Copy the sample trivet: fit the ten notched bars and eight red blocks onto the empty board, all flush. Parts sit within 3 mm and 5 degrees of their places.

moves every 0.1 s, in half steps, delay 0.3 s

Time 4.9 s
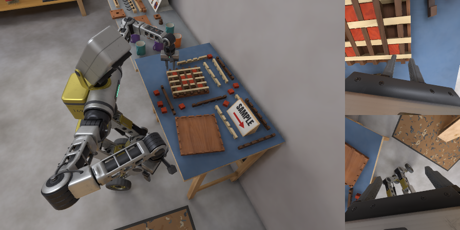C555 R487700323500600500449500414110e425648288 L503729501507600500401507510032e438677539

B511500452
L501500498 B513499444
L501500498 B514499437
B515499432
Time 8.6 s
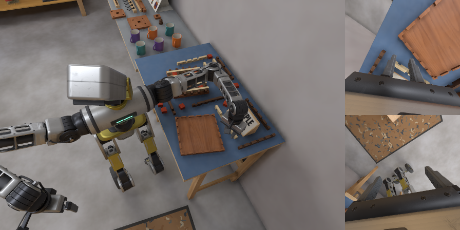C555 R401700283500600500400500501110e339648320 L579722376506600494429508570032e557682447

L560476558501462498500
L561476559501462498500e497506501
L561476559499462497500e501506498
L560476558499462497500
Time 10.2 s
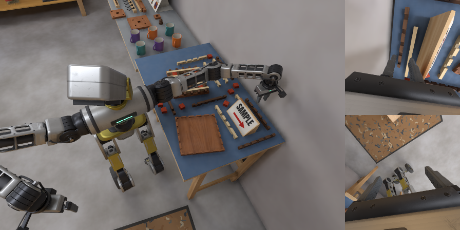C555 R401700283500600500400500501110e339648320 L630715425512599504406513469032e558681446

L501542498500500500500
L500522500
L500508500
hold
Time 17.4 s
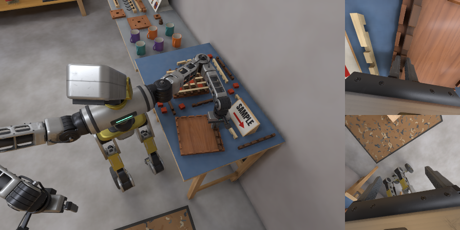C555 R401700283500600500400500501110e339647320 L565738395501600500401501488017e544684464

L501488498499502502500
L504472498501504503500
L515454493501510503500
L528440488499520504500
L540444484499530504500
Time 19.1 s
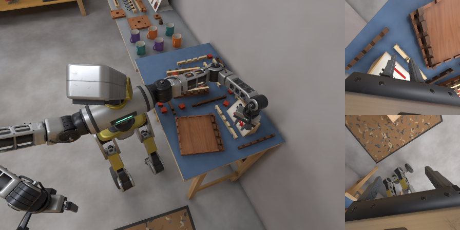C555 R401700283500600500400500501110e339647320 L592719384492600505417491555032e560679442

L552510480503538502500e514490444
L552516480504538501500e512490443
L552524480504536501500e509492441
L546538483504532501500
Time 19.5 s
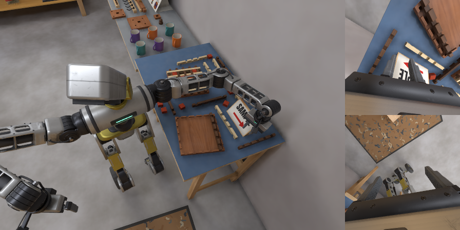C555 R401700283500600500400500501110e339647320 L603719379491599510435487575032e564678430

L536548486503526499500
L525552493503518499500
L513544495
L504528498498502499500
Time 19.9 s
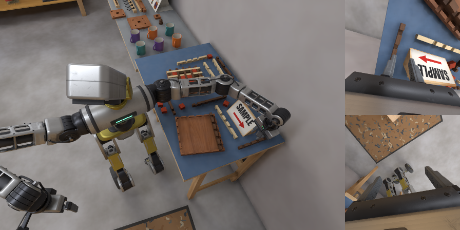C555 R401700283500600500400500501110e339647320 L614724375492599515457483589032e566677417

hold
L502502501500500500500
hold
hold
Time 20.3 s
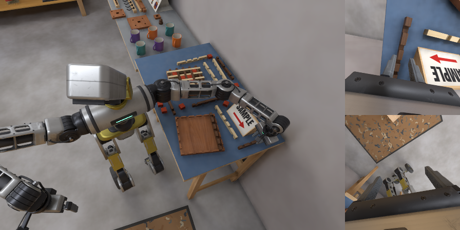C555 R401700283500600500400500501110e339647320 L617734374494598516465483592032e567679413

L500518500
L500536500
L500542500
L500534500
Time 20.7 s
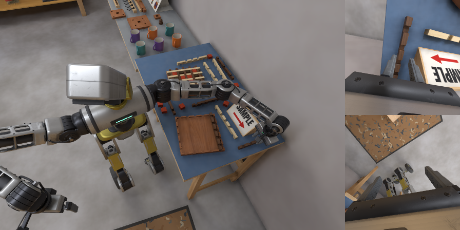C555 R401700283500600500400500501110e339647320 L617734374494598516465483592032e567679413

L500520500
hold
hold
hold
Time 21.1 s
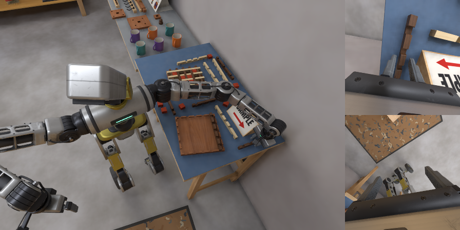C555 R401700283500600500400500501110e339647320 L617741374494598516465482592032e567682413

L500498500500500500468
hold
hold
hold
L497494498
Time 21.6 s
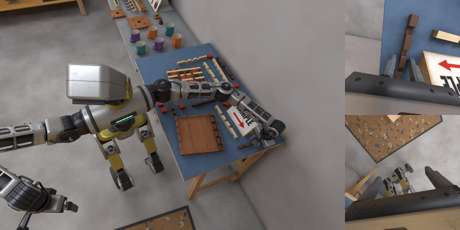C555 R401700283500600500400500501110e339647320 L617742374494598516465482592031e567682413

L487480494500498500500
L469468486498494499500
L446464475500490500500
L429466466500488500500
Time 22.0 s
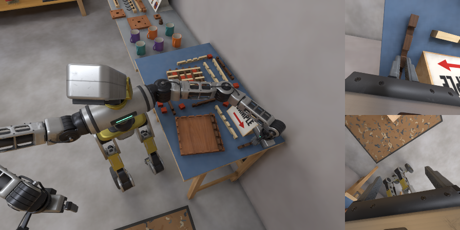C555 R401700283500600500400500501110e339647320 L617742374494598516465482592013e567682413

L416470460500484500500
L407474458499482502500
L406478457501482503500
L406480457501482503500
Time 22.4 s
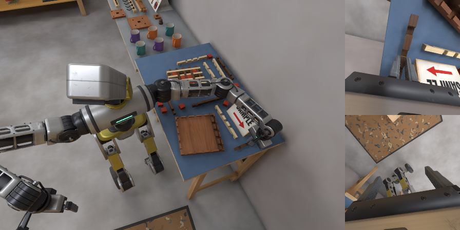C555 R401700283500600500400500501110e339647320 L607735369494599516459483590013e566680418

L405480454500484500500
L405482454500484500500e501490481
L407486456499482502500
L413490457499482502500
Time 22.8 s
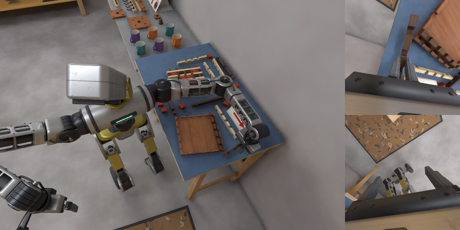C555 R401700283500600500400500501110e339647320 L587730360491599515448483584013e566679419

L419494462501486503500
L432502468501488503500
L451512476500490500500
L470514487
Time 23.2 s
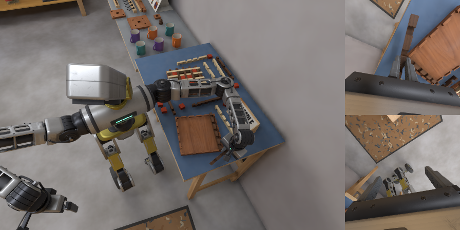C555 R401700283500600500400500501110e339647320 L565726350490599513437483576013e567678413

L487508494
hold
hold
hold
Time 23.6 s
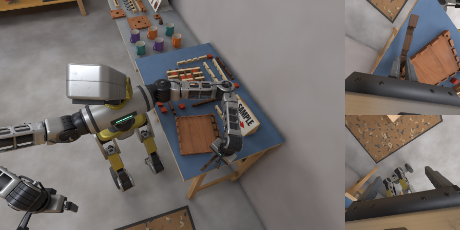C555 R401700283500600500400500501110e339647320 L556728345489599513433483572013e567679410

B496500500
B485500500
B469500500
B455500500
B446500500
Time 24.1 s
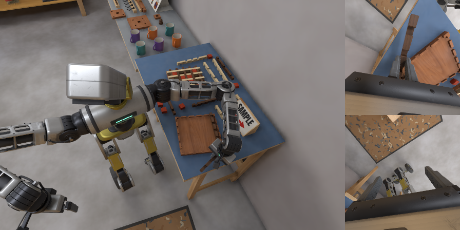C555 R401700283500600500400500501110e339647320 L556729346488599513433483572013e567679411

B443500500
B446500500
B454500500
B468500500
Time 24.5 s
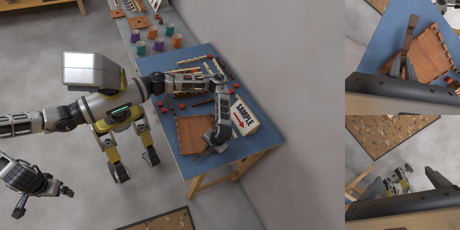C555 R393700298500600500400500501110e331647335 L547728360489599513433483572013e558679425

L501502498 B484500500
B498500504
B505500515
B508500530
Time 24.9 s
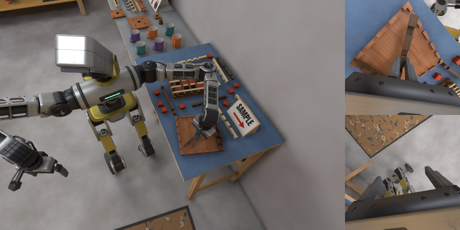C555 R383700316500600500400500501110e321647353 L537728378489599512433483572013e548679443

R503500499 L501500503 B510500545
L501500503500498500500 B512501556
R503500499 B514501565
L502500501 B516501571
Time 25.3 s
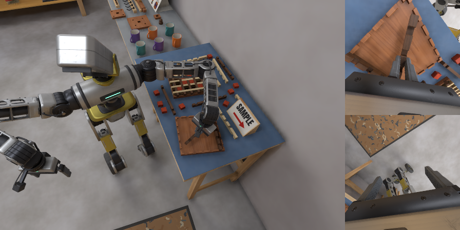C555 R388700314500600500400500497110e324647348 L540728382488599512430483569013e548679448

B517501574
B516501574
B515501571
B514501566
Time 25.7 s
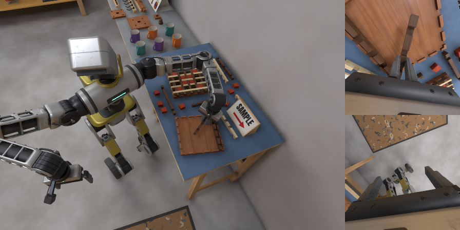C555 R413700305500600500402500479110e345647327 L550728401486599510418483554013e545679467

B513501557
B511501546
L498500499 B508500533
B504500518
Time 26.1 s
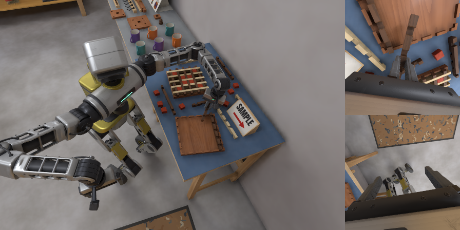C555 R443700301500600500409500459110e371647308 L556728424484599506408483536013e538679487

R497500498 L499498497
R496500499 L499498497
hold
hold
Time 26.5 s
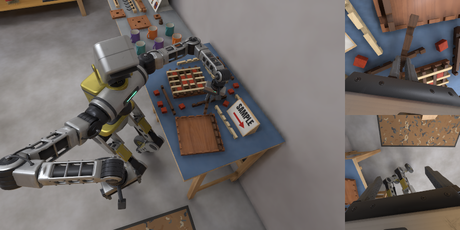C555 R458700301500600500414500449110e386647301 L558729435484599505405483526013e533679496

hold
L489500485500496500500
L478500465500494500500
L464502446500490500500
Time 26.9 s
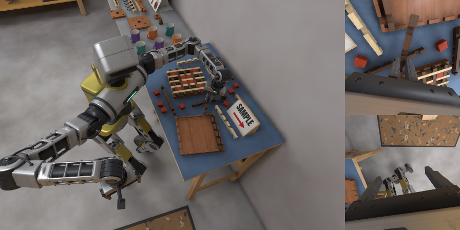C555 R457700301500600500414500449110e385647301 L558728435484599505405483526013e533679496

L456502433500486500500
L448502421500484500500
L443500413500484500500
L440500411499484502500
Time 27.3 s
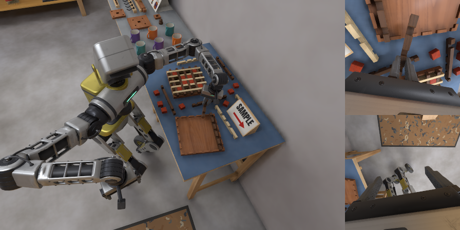C555 R457700301500600500414500449110e385647301 L552729426483599504404483520013e535679493

L440502411499482502500e521492430
L442504412500482500500
L443504413498482499500
L444506416497484501500
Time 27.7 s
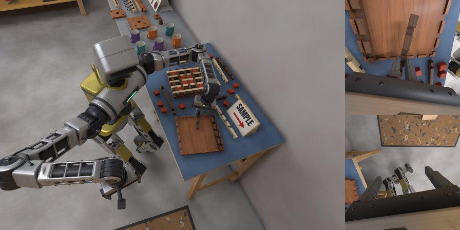C555 R457700301500600500414500449110e385647301 L540729408483598502402483509013e540679480

L448508421499484502500
L455512431500486500500
L464516444500490500500
L474518460498492499500
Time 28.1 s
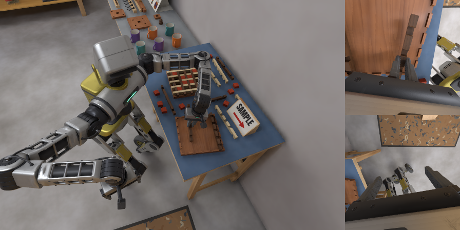C555 R457700301500600500414500449110e385647301 L526730388482598499402482495013e544679460

L485520475
L493512488
hold
hold
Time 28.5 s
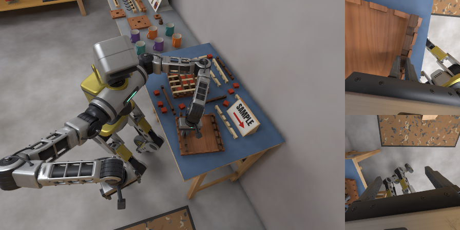C555 R457700301500600500414500449110e385647301 L521734379483599498402483489013e544680451

L499500502
hold
L502504501
L502510501501498503500
L501512503
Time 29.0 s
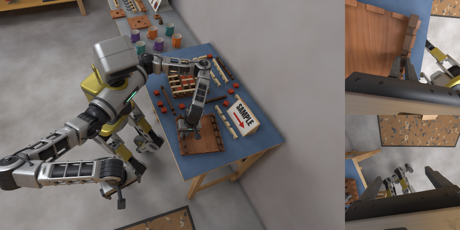C555 R457700301500600500414500449110e385647301 L520735378483599498402483489013e544681450

L499510502
L500508500501500498500
L504506501501500496500
L507504500501500496500
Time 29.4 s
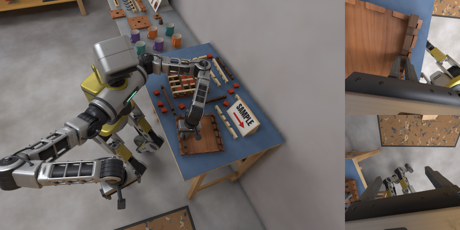C555 R457700301500600500414500449110e385647301 L520736378482598498402482488013e544682450

L506504502502500494500
L504504501500500490500
L502504501502500487500
L500504500501500484500
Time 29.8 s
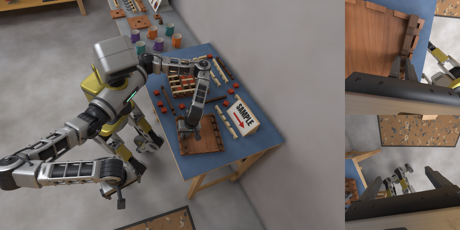C555 R457700301500600500414500449110e385647301 L521737378484599498402484488013e544682450

L500504500501500484500
L498504499502500487500
L498506499
L498506499501500496500
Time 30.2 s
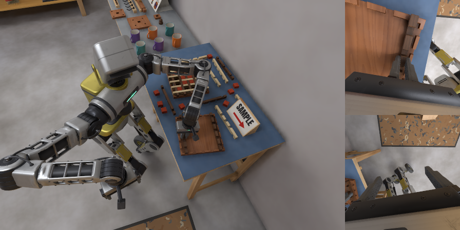C555 R457700301500600500414500449110e385647301 L521738378492600499401492488013e543681449

hold
hold
hold
L500500500500500500500
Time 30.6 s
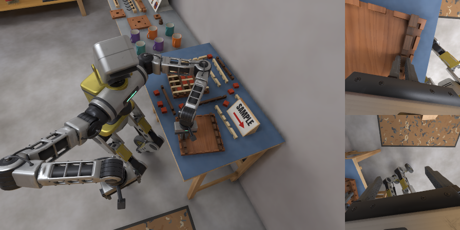C555 R457700301500600500414500449110e385647301 L520739378499600500401499488013e543680447

hold
hold
hold
L500500500500500500519
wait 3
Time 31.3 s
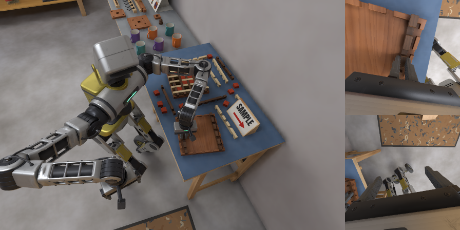C555 R457700301500600500414500449110e385647301 L521739378500600500401500488013e543679447

L500494500
L498478499501500503500
L502456501
L509432504
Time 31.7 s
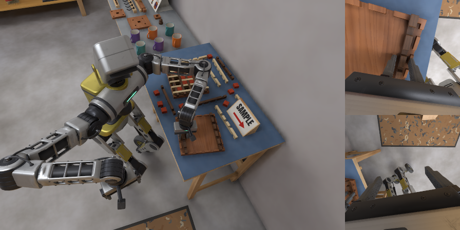C555 R457700301500600500414500449110e385647301 L520738378500600500401500488032e543679447

L531430511500496500500
L565452522500492500500
L591480533500490500500
L601500537500488500500
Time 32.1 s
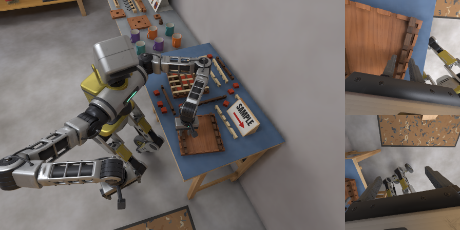C555 R457700301500600500414500449110e385647301 L522728379499600500401499488032e543675448

L602508538501488498500
L604512540501488498500
L604512540500488500500
L605512538500488500500
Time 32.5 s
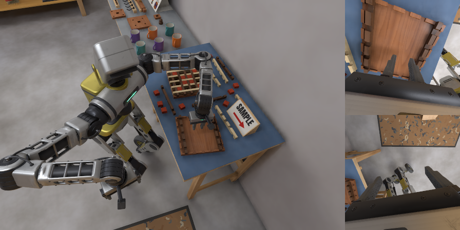C555 R457700301500600500414500449110e385647301 L541724386499600500402499480032e544673457

L603512537501490498500
L601512537501490498500
L594514536499490497500
L582516529499490497500
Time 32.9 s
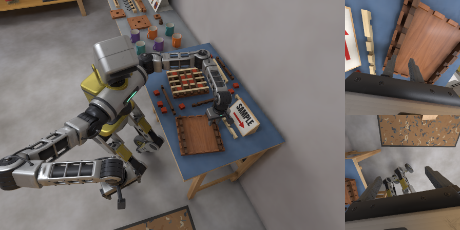C555 R457700301500600500414500449110e385647301 L563726394499600500404499471032e544676463

L563522521501492498500
L538528512
L520528506
L508516503498498499500
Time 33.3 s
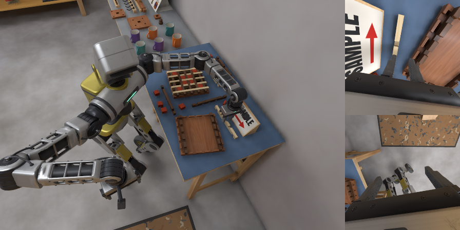C555 R457700301500600500414500449110e385647301 L582729401499600500406499465032e544677462

hold
hold
hold
L498518499
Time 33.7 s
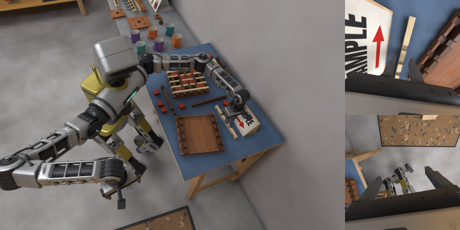C555 R457700301500600500414500449110e385647301 L586734402500600500407500463032e544679461

L498536499
L500542500
L500534500
L498520499501502498500
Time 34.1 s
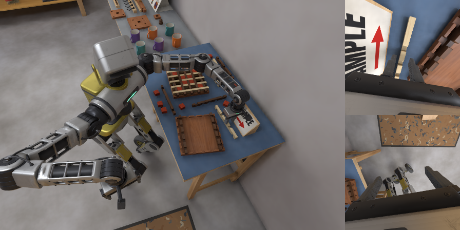C555 R457700301500600500414500449110e385647301 L586736402500600500407500463032e544680461

hold
L500500500500500500500
hold
L502500501500500500468
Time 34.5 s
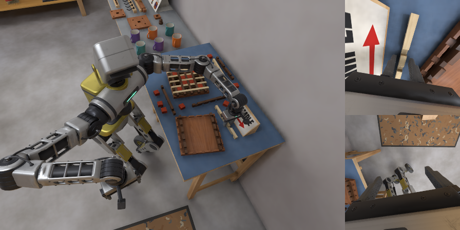C555 R457700301500600500414500449110e385647301 L586742402500600500407500464032e544683461

L500500500
hold
hold
L500496500
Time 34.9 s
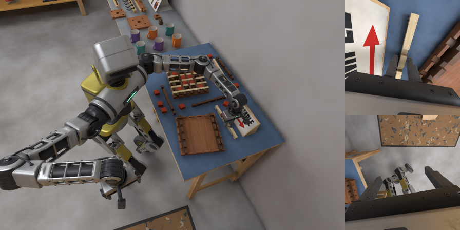C555 R457700301500600500414500449110e385647301 L586742402500600500407500464013e544683461

L498480499500498500500
L495460497499494502500
L485446490499486502500
L477444484498476503500
L470452480498470503500e501470496
